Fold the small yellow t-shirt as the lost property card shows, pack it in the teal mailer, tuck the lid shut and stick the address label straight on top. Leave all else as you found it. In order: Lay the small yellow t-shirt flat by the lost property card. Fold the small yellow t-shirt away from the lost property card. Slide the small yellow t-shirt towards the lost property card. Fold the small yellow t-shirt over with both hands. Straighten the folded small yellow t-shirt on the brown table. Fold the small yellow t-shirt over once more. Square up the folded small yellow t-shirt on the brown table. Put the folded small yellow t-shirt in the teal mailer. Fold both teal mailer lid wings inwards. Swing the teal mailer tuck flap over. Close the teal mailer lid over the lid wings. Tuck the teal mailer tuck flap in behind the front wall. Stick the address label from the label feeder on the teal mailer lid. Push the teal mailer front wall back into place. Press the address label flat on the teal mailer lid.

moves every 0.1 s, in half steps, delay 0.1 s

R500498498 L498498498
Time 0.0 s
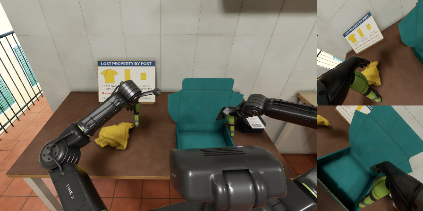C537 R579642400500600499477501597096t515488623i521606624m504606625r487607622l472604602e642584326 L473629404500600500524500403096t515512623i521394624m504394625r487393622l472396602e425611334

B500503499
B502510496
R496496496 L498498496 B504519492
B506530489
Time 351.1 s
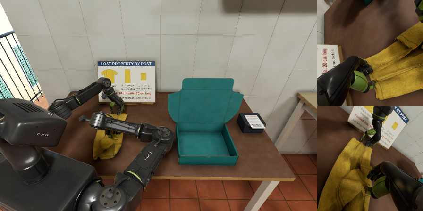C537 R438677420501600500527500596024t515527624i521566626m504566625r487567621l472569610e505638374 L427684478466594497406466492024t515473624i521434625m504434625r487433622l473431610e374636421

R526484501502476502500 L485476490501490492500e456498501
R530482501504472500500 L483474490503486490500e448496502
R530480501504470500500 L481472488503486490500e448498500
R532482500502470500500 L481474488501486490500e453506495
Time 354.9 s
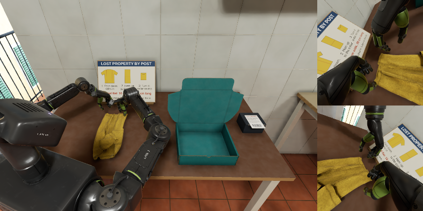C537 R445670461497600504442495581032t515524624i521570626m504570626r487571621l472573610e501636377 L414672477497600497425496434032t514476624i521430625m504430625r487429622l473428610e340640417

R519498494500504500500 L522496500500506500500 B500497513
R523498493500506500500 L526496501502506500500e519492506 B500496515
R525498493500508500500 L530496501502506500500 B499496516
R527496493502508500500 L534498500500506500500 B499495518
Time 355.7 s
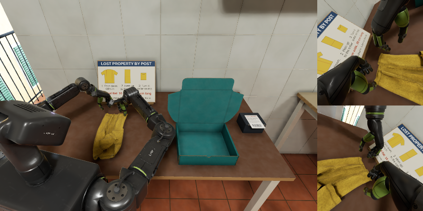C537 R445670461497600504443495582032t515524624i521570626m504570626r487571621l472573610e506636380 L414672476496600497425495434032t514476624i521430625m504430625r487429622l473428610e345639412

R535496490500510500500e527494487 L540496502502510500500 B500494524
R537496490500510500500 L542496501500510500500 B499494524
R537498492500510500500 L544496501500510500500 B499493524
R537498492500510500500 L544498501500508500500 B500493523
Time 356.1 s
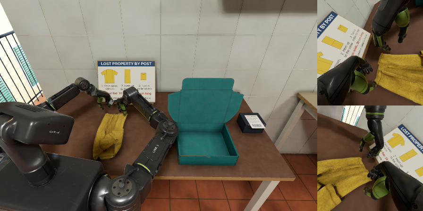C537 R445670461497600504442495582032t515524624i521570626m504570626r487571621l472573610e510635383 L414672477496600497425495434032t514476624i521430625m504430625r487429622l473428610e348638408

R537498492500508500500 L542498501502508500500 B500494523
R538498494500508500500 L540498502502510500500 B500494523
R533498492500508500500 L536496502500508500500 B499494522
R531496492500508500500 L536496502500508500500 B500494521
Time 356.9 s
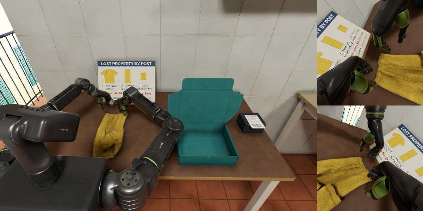C537 R445670461497600504442495582032t515524624i521570626m504570626r487571621l472573610e516636388 L414672477496600497425495434032t514476624i521430625m504430625r487429622l473428610e357637402

R519498494 L522496500500504500500 B500497513
R516498496500504500500 L516498500500504500500 B500497510
R512498497 L514500500500504500500 B500498508
R508498497500502500500 L508498499 B500498506
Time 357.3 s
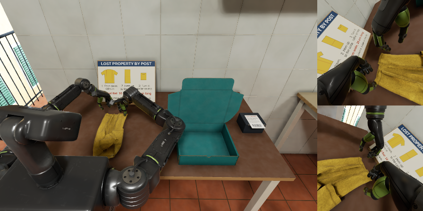C537 R445670461497600504442495581032t515524624i521570626m504570626r487571621l472573610e517637390 L414672477496600497425495434032t514476624i521430625m504430625r487429622l473428610e359636400

R504498498 L506496497 B500499504
hold
hold
hold
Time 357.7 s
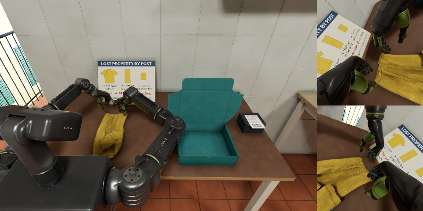C537 R445670461497600504442495581032t515524624i521570626m504570626r487571621l472573610e518637391 L414671477496600497425495434032t514476624i521430625m504430625r487429622l473428610e360635399

R495498513 L500498502500498500500
R493500527498500498500 L501498506500494500500
R491502541496500496500 L503502510500490500500
R487504550495500494500 L501506512500488500500
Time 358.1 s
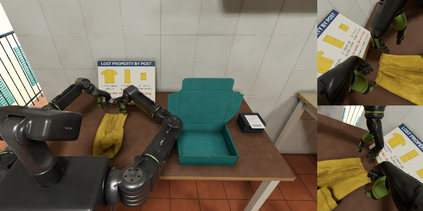C537 R444671465497600502442497581032t515524624i521570626m504570626r487571621l472573610e515636392 L414672478496600496427495431032t514476624i521430625m504430625r487429622l473428610e361635399

R487508550495498494500 L501508512500486500500
R489512546495498494500 L501510510500486500500
R492514537496500496500 L503514506500486500500
R495518531496500496500 L502518502500488500500
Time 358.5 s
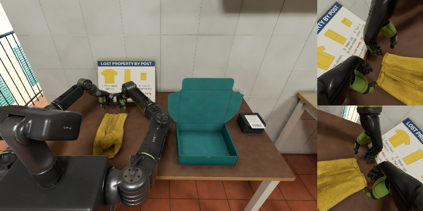C537 R442673475501600498441502581032t515524624i521570626m504570626r487571621l472573610e502635397 L414674481497600496434494425032t514476624i521430625m504430625r487429622l473428610e364635400

R496524523498500496500 L502522500502492500500
R498530516 L500526498502496500500
R499530510 L500524496500498500500
R500522504 L500518496
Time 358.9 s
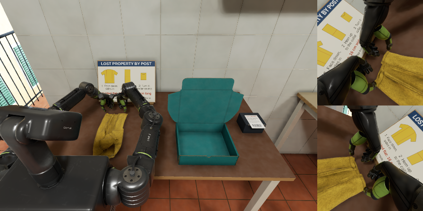C537 R441679481503600496441505581032t515524624i521570626m504570626r487571621l472573610e493636399 L415680481497600496439495421032t514476624i521430625m504430625r487429622l473428610e364638400

R502510500500500500500
L500500498
hold
hold
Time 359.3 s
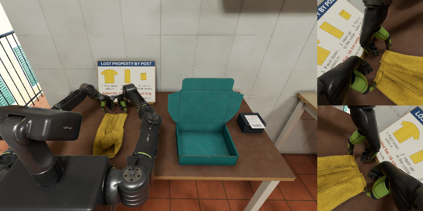C537 R441682481503600496441505580032t515524624i521570626m504570626r487571621l472573610e491637399 L415681481497600496439495421032t514476624i521430625m504430625r487429622l473428610e364639399

hold
L500498496
R498500498 L500500496
R496504500 L498504498
R494510501 L498510500
R494516501 L498516500
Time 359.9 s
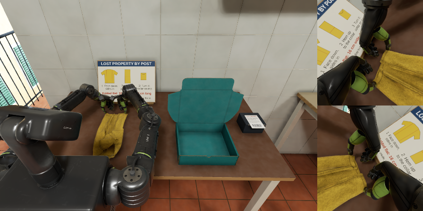C537 R441682482503600496441505581032t515524624i521570626m504570626r487571621l472573610e490637399 L414682481497600496439495421032t514476624i521430625m504430625r487429622l473428610e364639399

R496520500 L500520500
R498520498 L500520498
R500516498 L500516498
R500510498 L500512496
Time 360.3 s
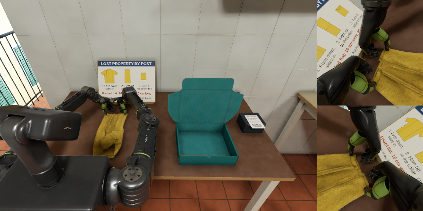C537 R440687482503600496441505580032t515524624i521570626m504570626r487571621l472573610e489639399 L414687482497600496439495421032t514476624i521430625m504430625r487429622l473428610e365642399

hold
R502500496 L500502496
Lt501500500
hold
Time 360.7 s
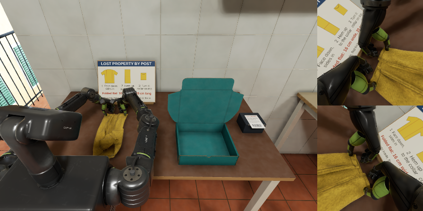C537 R440688482503600496441505580032t515524624i521570626m504570626r487571621l472573610e488640399 L414688482497600496439495421032t514477624i521430625m504430625r487429622l473428610e365643399

hold
hold
hold
R498496496 L498496496
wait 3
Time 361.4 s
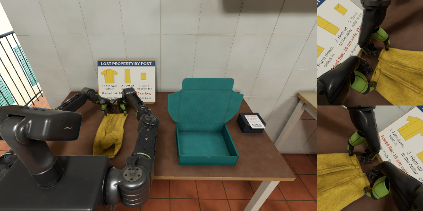C537 R440688482503600496441505580032t515524624i521570626m504570626r487571621l472573610e488640399 L414688482497600496439495421032t515477624i521430625m504430625r487429622l473428610e365643399

R502500496 L500500496
R502502496 L500502496
R502504496 L500504498
R500502496 L500504498
R500502498 L500504496
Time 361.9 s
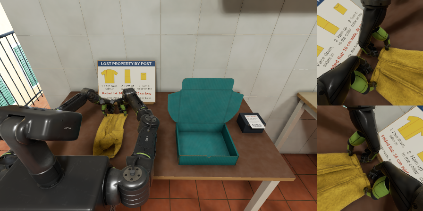C537 R440689482503600496441505580032t515524624i521570626m504570626r487571621l472573610e489641398 L414689481497600496439495421032t515477624i521430625m504430625r487429622l473428610e365643399

R500504498 L500504496
R502504496t500504499i500497499m500498499r500493500l500493500 L500506496t500495499i500502500m500501500r500506500l500505500
Rt501513498i500493499m500496499 Lt501483496i499508498m500504499
Rt502520495i500489497m500494498 Lt503472491i499514496m500507497
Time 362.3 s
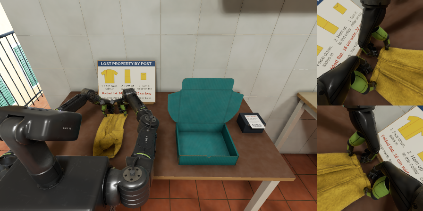C537 R440689482503600496441505580031t515524624i521569625m504570625r487569622l472572610e488641398 L414690481497600496439495421031t515476624i521430625m504430625r487430622l473428610e365644399

R502504498t502521494i500489497m500495498 Lt503473491i499514496m500508498l500503500
Rt501511497i500494499m500496499r500498500l500497500 L500504498t501488496i500507498r500502500l500503500
R500502496t500499501i500500501m500499501r500497500 Lt500501502i500502501m500502501r500503500l500504500
Rt499494502i500501501l500497500 L498504496t499505502i500501501r500504500l500504500
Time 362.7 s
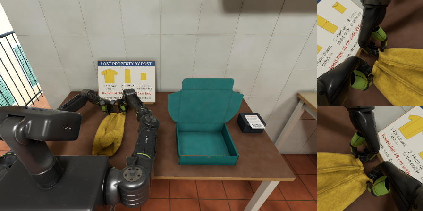C537 R440690482503600496441505580004t516543620i521559623m504564623r487563621l472565610e489641398 L414690481497600496439495421001t517455619i520440623m504438623r487435622l473434610e365644399

Rt499494503m500500501r500497500l500497500 Lt499507503i500500501m500500501r500504500
R502504498t499493503i500502501 Lt499507503r500504500l500503500
Rt500494502r500498500 Lt499506503i500498501m500500501
Rt500493502i500502501r500499500 Lt500506502r500501500l500501500
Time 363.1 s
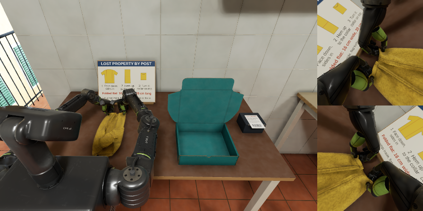C537 R440689482503600496441505580007t516539622i521560624m504563624r487560622l472562610e489641398 L414690481497600496439495421005t516459621i520440624m504438624r487440622l473438610e364644399

R502506496t500492502i500503501m500502501r500503500l500503500 L498508496t500508502i501496501m500498501r500496500l500497500
Rt499491502i500505501m500503501r500507500l500507500 L498508496t500511502i501495501m500496500r500493500l500493500
Rt499491502i500506501r500507500l501507500 Lt499511502i501494501m500496500r500492500l500493500
R502506498t499491502i500506501 Lt499511502m500496501r500495500
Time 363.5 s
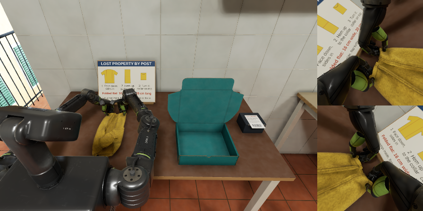C537 R440689482503600496441505580014t515534623i521562625m504564625r487564621l472566610e489641398 L414690481497600496439495421013t515465622i521438624m504436625r487437622l473434610e364644399

R502506498t500491502i500505501m500502501 Lt500510502i500495501
Rt500494502i500502501m499500501r500499500l500499500 L498506498t500501501i500498500m500499500r500505500l500505500
R504506496m500499500 L498506496t501492499i499503500m500501500
R504504496t501506499i500497499m500498499r500494500l500494500 Lt502480495i499510498m500505499
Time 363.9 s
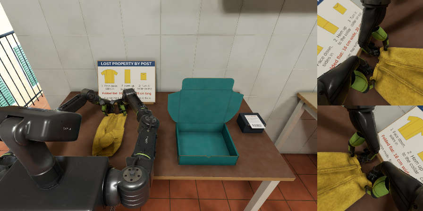C537 R440689482503600496441505580022t515529624i521566626m504566626r487566622l473568610e488641398 L414690481497600496439495421020t515469624i521435625m504434625r487436622l472434610e364644399

Rt502522493i500488496m500493497r500494500l500494500 L498506496t504468486i499517494m500509497
R504506496t504533485i499481493m500490496 L498506496t505466481i500519492m500511496r500502500l500501500
Rt503528487 Lt503479489i500513495m500507498r500503500l500502500
Rt502515493i500491497m500496499r500498500l500498500 Lt502489495i499509497m500503499
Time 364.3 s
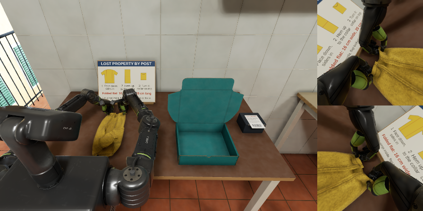C537 R440690481503600496441505580000t516544620i520558623m504559623r487560622l473562610e489641398 L414690481497600496439495421000t516452618i522441623m504440623r487439622l472437610e364644399

Rt502511496i500493498m500498500 Lt501498500i498506499m500501500r500502500l500503500
Rt501507498i500494499r500498500l500498500 L498506498t500504503i499503500m500500501r500502500
R500502498t500502500i500496500m500499501r500498500l500498500 Lt501507504i500502501
R500504498t500499501i500497500m500500501r500498500 Lt501507503i500501500r500502500l500502500
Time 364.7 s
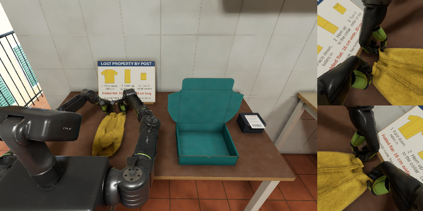C537 R440690481503600496441505581000t516544621i520559624m504559624r487558622l472560610e490642398 L414690481497600496439495421000t515453620i521442624m504440624r487442622l472440610e364644399

Rt500498501i500498500r500498500l500498500 Lt501506502r500502500
Rt500498501 L498508496r500501500
Rt500495501i500500501m500501500r500502500l500501500 Lt500506502i500499500r500499500l500499500
R502504496t500496501i500501500r500499500l500499500 L495508494t501504501r500501500l500500499
Rt500505499i500497499m500498500 Lt502493498i500505499m500503499r500501500
Rt502515495i500492497m501495499 Lt503483493i499511496m501506498r500501500l500501500
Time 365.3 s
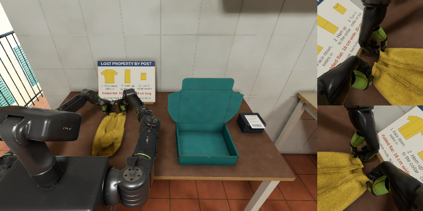C537 R440689481503600496441505581003t516540622i521558625m504559625r487557622l472558610e490641398 L414690481497600496439495421002t515458622i521442624m504440625r487443622l472441609e363644399

R502504496t502521491i500488495m501493497 L496506496t504477488i499514494m501507497
R502504496t504530483i499482492m501491496r500499500 L496506496t505470482i499519491m501509496l500501500
R502504496l500499500 Lr500501500
R502504496t505531481i499479491m500492497 L495506494t506471482i499520491
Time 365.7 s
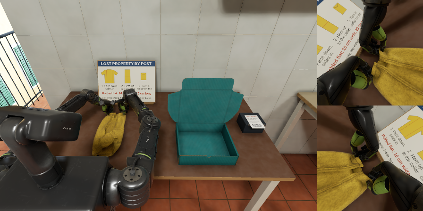C537 R441689481503600496441505581000t516545621i521558624m505555623r487555622l472557610e490642398 L414690481497600496439495421000t515453620i521443624m505444623r487444622l472442609e363644399

Rt505532479i499478490m500492496r500499500 Lt505471482i498521491m500509496l500501500
Ri501477490l500499500 L496508496r500501500
Rt507532480m501492496r500499500 Lt507472482i500523490m500510496r500501500l500502500
Rr500499500l500499500 Lt507471481r500502500
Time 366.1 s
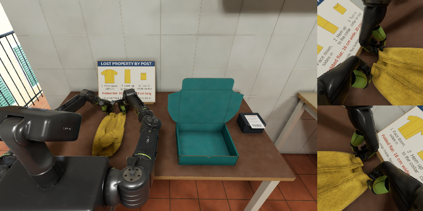C537 R441689481503600496441505581000t516547620i521559625m504553623r487554622l472556610e491642398 L414690480497600496439495421000t513451620i518442624m504444624r487445622l472444609e362645398

hold
R500506496i498476489r500499500l500499500 Lt506471481i499523489m501510495l500501500
Rt505531480
Ri498476489
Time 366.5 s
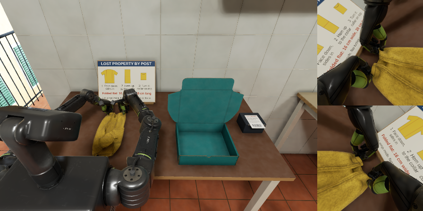C537 R441689481503600496441505581000t516548620i521559625m505553623r487553622l472555610e491642398 L413690480497600496439496421000t515451620i521443625m504444624r487447622l472445609e362645398

Rm500492497 L498508496t506471481
hold
Ri498475489r500499500l500499500
hold
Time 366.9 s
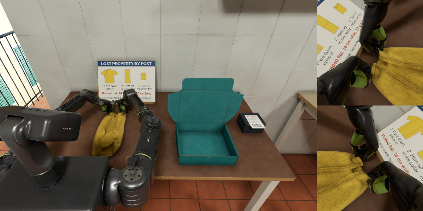C537 R441689481502600496441505581000t516548620i522559625m504552623r487552622l472554610e491642398 L413690480497600496439496421000t515450620i521443625m504444624r487447622l472446609e362645398

hold
R501498494t505532479m501492496 L498498496
R503488490500500500500r500499500 L497488494500500500500
R503474488i497475488l501499500 L497472492502500500500i499524489r500501500
R502460484504500502500 L497460490504498498500m500510495
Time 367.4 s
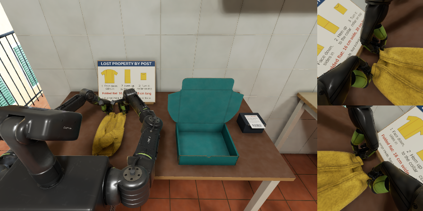C537 R441688480503600496441505581000t516548621i522559625m504551623r487551622l472553610e493642398 L413689480497600496439495421000t515450620i521442625m504445624r487447622l472446609e361644398

R504452481508502503500 L496452484506498495500t506471481
R504452479509502505500 L496450480507498493500l500501500
R502454480509502507500 L496452478509498493500m501509496
R502456478509502507500 L496456478509498493500t507470480
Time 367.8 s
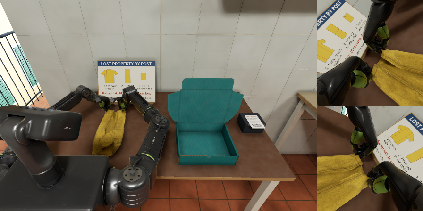C537 R442679477500600502442499581000t516549620i523559625m504551623r487551622l473552610e500640397 L412679477501600501440501420000t514450620i520442625m503447623r487448622l472446609e355643397

R503456473509502509500 L497460474509498493500
R503458472511502509500 L497462470511498493500
R503466470511502507500 L496466468509498493500
R501472470509502505500e533496486 L497470470507500493500
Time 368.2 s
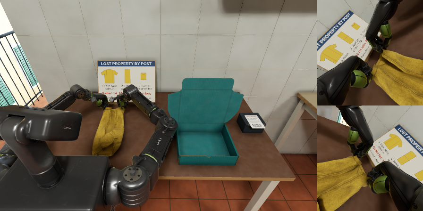C537 R442670472494599510444489582000t516549620i523559625m504551623r487551622l473552610e509639394 L412671472506599509441511420000t514450620i520442625m504447623r487448622l472447609e346643395

R501478476507500505500e527492489 L497478476506500495500
R502482482504500504500e517498492 L498484482506500495500
Re506500497 L499492490
hold
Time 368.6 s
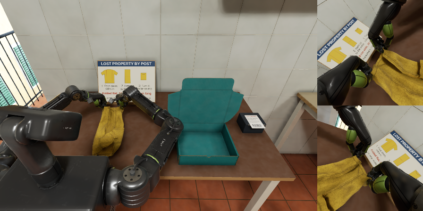C537 R442667468491599514444484582000t516549620i523559625m504551623r487551622l473552610e515638391 L412667468509599513442516420000t514450620i520442625m504447623r487448622l472447609e340644392

L500498498
hold
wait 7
Ri496474488
hold
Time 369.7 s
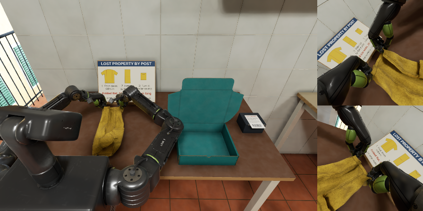C537 R442666468491599514445484582000t516549620i523559626m504551623r487551622l473552610e516638391 L411667468510599514442517420000t514450620i520442625m504447623r487448622l472447609e340644392

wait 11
R501490490504500504500 L499488490504498498500
R502480480509502507500 L500478480508498495500e479496490
R502472466513502509500 L498472466511498491500
R503470455515502510500 L497468456515496488500
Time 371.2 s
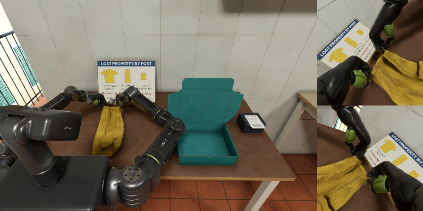C537 R442665466489598517445480581000t517549620i523559626m504551623r487551622l473552610e518639390 L411665466511598516443520420000t514450620i520442625m504447623r487448622l472447609e338644391

R502472449515502512500 L496472450517496488500
R502476449515504510500 L496476450515496488500i500525488
R502484460511502507500 L497486458511498491500
R501492472507502505500 L499490472508498495500
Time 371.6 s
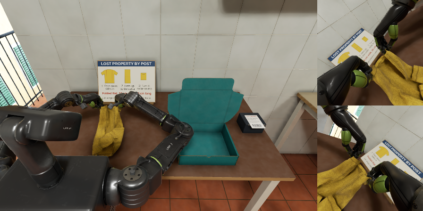C537 R442659457482594528449466579000t516550620i523559626m504551623r487551622l473552610e527641384 L411659457519594528447534422000t514450620i520442625m504447623r487448622l472447609e329646386

R498496486504500504500 L500496486
R499498494 L501498494
R500498498500500500500
hold
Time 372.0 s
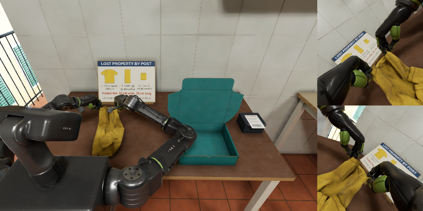C537 R442658453479592532451462578000t516550620i523559626m504551623r487551622l473552610e529642382 L411658454520593531449537423000t514450620i520442625m504447623r487448622l472447609e327648384

Rt505530480
hold
Rm501491495
R500498500 L500498500
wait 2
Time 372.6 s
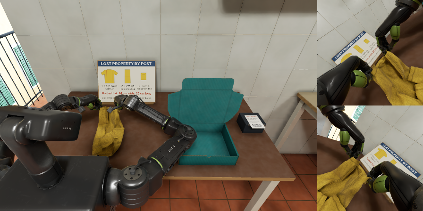C537 R442658453480593532451462578000t516550620i523559626m505552624r487551622l473552610e529642383 L411658454520593531449537422000t514450620i520442625m504447623r487448622l472447609e327648384

L500498498
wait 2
B499500500
B490500500
B475501500
B459501500
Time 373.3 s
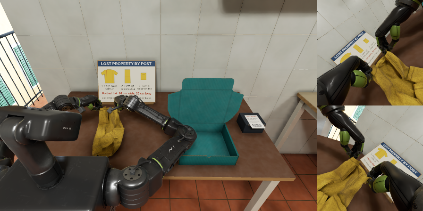C537 R442659453479593531451462578000t516550620i523559626m505552624r487551622l473552610e529642381 L411658453520593531449537422000t514450620i520442625m504447623r487448622l472447609e327648382

B450502500
B448502501
B453501501
B464501500
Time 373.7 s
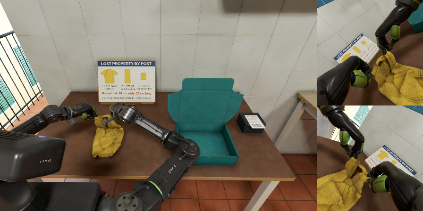C537 R441657428479592532450462578000t516550620i523559626m505552624r487551622l473552610e528642362 L410657429520593532449538423000t514450620i520442625m504447623r487448622l472447609e325647363

B480501500
hold
hold
hold
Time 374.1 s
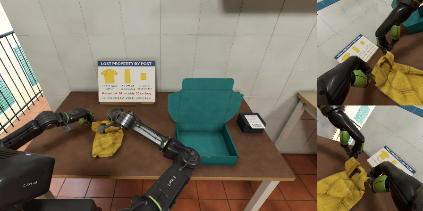C537 R441658422480592532451462578000t516550620i523559626m505552624r487551622l473552610e527642352 L409658422520593531449537422000t514450620i520442625m504447623r487448622l472447609e325648352

hold
hold
hold
hold
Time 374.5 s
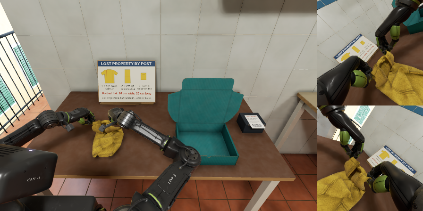C537 R441658422479593532450462578000t516550620i523559626m505552624r487551622l473552610e528642352 L410658423520593531449537422000t514450620i520442625m504447623r487448622l472447609e325648353

hold
hold
hold
hold
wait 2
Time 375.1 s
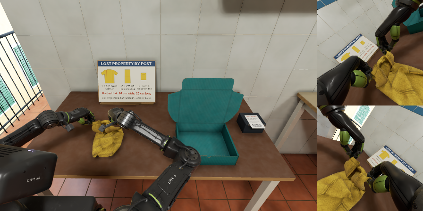C537 R441658422479593532450462578000t516550620i523559626m505552624r487551622l473552610e528642352 L410658423520593531449537422000t514450620i520442625m504447623r487448622l472447609e325648353

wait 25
R501502490504502502500 L501502490504500498500
R504506479506502503500 L502506480506498495500
R505510469509502505500 L501510470509498495500
R504514465511504507500 L500516466511498493500
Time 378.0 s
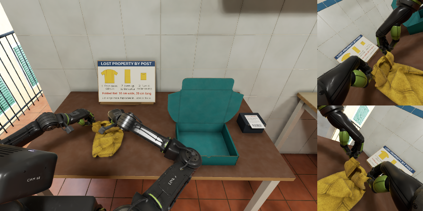C537 R441659421479592534452460578000t516550620i523559626m505552624r487551622l473552610e529644350 L410659421522592533450540423000t514450620i520442625m504447623r487448622l472447609e324649351

R502520462513504507500 L502520462513496490500
R504522461513504507500 L502524462513496490500
R502526464513504507500 L502526464513498492500
R502528466511502507500 L500528466511498493500
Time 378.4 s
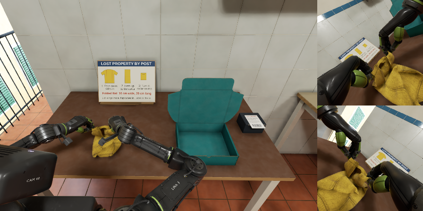C537 R442663413475587543456451575000t516550620i523559626m505552624r487551622l473552610e533650345 L410663414526587542454549426000t514450620i520442625m504447623r487448622l472447609e320656345

R500532468511502507500 L500530468509498493500
R500534468511502505500 L500534468509498495500
R501534470509502505500 L499534472509496495500
R501534474509504505500 L499534474509496495500
